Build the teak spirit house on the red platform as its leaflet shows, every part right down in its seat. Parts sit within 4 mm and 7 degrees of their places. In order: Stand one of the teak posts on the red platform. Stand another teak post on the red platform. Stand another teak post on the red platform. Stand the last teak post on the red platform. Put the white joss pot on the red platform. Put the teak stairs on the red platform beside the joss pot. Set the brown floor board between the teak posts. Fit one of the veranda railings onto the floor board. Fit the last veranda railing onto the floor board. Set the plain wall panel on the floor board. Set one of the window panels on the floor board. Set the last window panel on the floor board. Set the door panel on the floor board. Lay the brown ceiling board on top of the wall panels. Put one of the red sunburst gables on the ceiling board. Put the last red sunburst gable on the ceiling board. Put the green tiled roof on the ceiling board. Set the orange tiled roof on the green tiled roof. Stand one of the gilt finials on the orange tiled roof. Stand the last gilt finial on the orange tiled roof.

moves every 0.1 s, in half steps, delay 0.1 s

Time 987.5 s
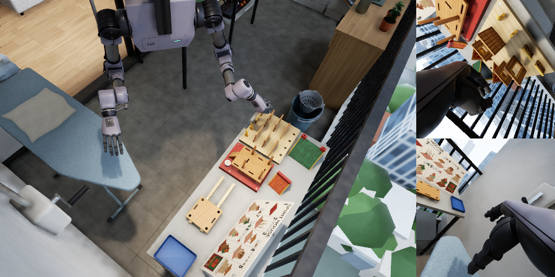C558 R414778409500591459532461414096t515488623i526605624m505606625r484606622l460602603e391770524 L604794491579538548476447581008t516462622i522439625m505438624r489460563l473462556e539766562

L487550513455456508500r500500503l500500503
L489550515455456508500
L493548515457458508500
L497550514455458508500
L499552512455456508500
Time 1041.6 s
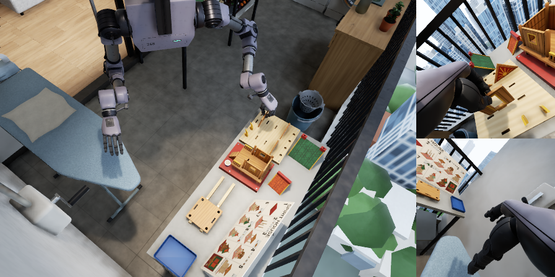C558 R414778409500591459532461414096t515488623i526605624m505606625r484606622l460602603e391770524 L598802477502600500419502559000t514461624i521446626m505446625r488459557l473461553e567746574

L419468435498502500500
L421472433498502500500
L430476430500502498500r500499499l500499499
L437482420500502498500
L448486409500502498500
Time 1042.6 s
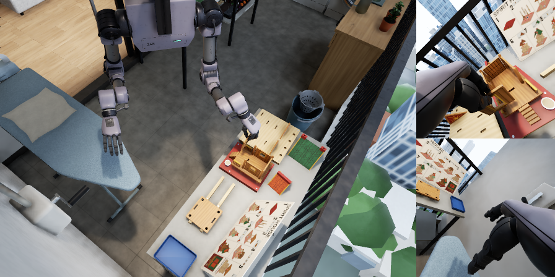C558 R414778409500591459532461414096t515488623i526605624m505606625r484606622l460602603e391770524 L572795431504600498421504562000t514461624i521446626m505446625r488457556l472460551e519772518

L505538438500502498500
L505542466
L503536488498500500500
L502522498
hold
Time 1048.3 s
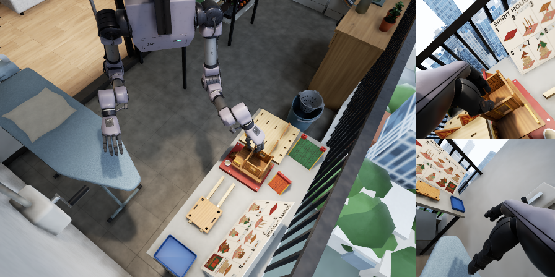C558 R412778410500591459531461413096t515488623i526605624m505606625r484606622l460602603e391770525 L575793417505600494420507560019t515470625i522436626m505436625r489460566l473462559e522770505

B516494458
B520493447
B524492438
B526491431
B528490427
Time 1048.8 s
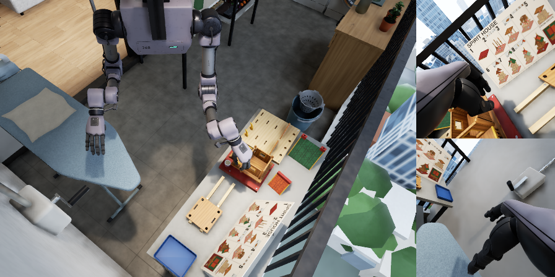C558 R389778410492591460514461409096t515488623i526605624m505606625r484606622l460602603e389770527 L551793387504600494433507574019t515470625i522436626m505436625r489460566l473462559e514770481

B529489424
B529489424
B529489423
B527490428
B525491433
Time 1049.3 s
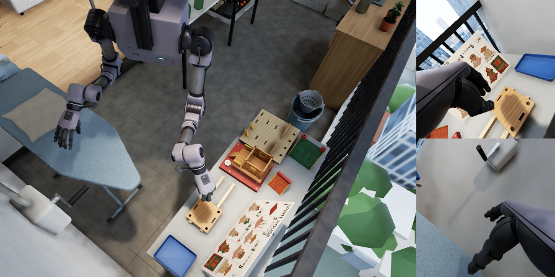C558 R355778418482591464488461409096t515488623i526605624m505606625r484606622l460602603e388770531 L504793350502600493456507590019t515470625i522436626m505436625r489460566l473462559e495770451

B522492440
B519494449
B515495460
B511497472
B506498485
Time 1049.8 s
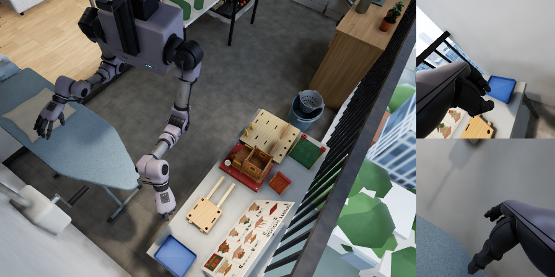C558 R334778429475591468471461413096t515488623i526605624m505606625r484606622l460602603e389770533 L467793334501600493475507596019t515470625i522436626m505436625r489460566l473462559e480770436

hold
hold
hold
hold
hold
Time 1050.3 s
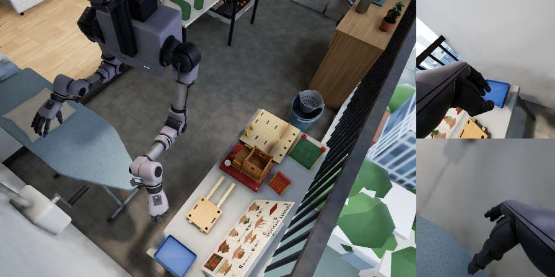C558 R333778430474591469469461413096t515488623i526605624m505606625r484606622l460602603e389770533 L464793333500600492476507597019t515470625i522436626m505436625r489460566l473462559e480770436

hold
L502480502504514494500t500501500
L503460506507530487500t500504500i500496500m500496500
L509448517510542483500t500506500i501495500m500495500
L518448530514550479500
L528458543516556477500
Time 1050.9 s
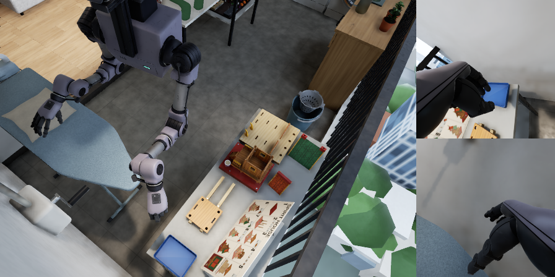C558 R333778430474591469469461413096t515488623i526605624m505606625r484606622l460602603e389770533 L465784336509600497501503600027t515474625i522432626m505432625r489460566l473462559e482769433

L536472551516556477500m500499500
L541494556516556477500
L543512556516554477500
L544530550516556477500
L540542544516554477500
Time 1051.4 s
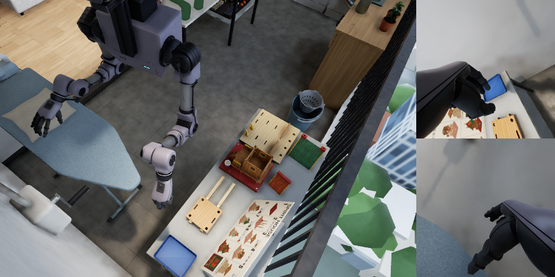C558 R333778430474591469469461413096t515488623i526605624m505606625r484606622l460602603e389770533 L476781350530595500548485586030t515476625i522431626m505431625r489460566l473462559e498770436

L539552539516556477500
L535558537516556477500
L531562535516554477500
L528564530516554477500
L526568526516556477500
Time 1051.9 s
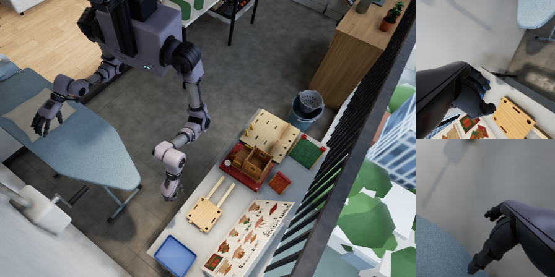C558 R333778430474591469469461413096t515488623i526605624m505606625r484606622l460602603e389770533 L486796360549587492578461548030t515476625i522431626m505431625r489460566l473462559e509771444

L526568522516556477500
L527568518516556479500
L527568512514554479500
L528570506514554477500
L526570500514554477500
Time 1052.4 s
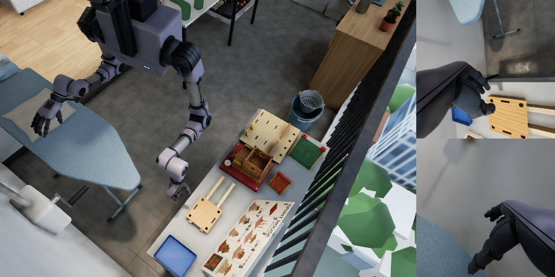C558 R333778430474591469469461413096t515488623i526605624m505606625r484606622l460602603e389770533 L494814364558578476580440498030t515476625i522431626m505431625r489460566l473462559e508771447

L527566494514554477500
L525562492514552479500
L521554492509540485500
L515540491505524490500
L510520495503512494500
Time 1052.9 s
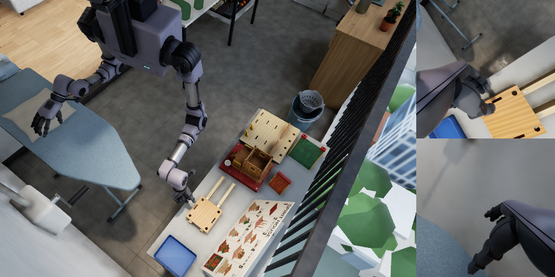C558 R333778430474591469469461413096t515488623i526605624m505606625r484606622l460602603e389770533 L501831361557571458558430459030t515476625i522431626m505431625r489460566l473462559e503772445

L502506498
hold
hold
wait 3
L502498500
hold
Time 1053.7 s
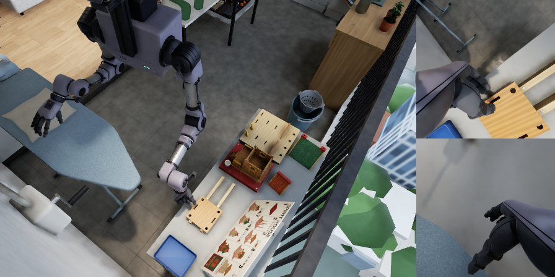C558 R333778430474591469469461413096t515488623i526605624m505606625r484606622l460602603e389770533 L502832361557571457556429458030t515476625i522431626m505431625r489460566l473462559e503772445

hold
hold
L504522496
L509540493
L513538489
L515524487
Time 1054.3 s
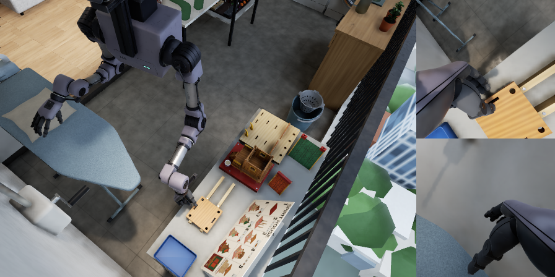C558 R333778430474591469469461413096t515488623i526605624m505606625r484606622l460602603e389770533 L503837360557571458556429458030t515476625i522431626m505431625r489460566l473462559e503771443

L519514488
L519504486
L519500486
L517498485
L511498493495500494500
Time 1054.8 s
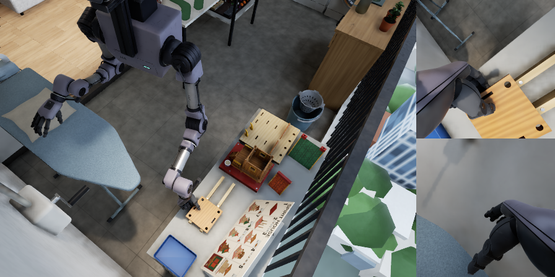C558 R333778430474591469469461413096t515488623i526605624m505606625r484606622l460602603e389770533 L508840356557571458557429458030t515476625i522431626m505431625r489460566l473462559e505770439

L502496498489500485500
L496496506484500477500
L494494505480500472500
L494492505476500470500
L492492505476500470500i500500499
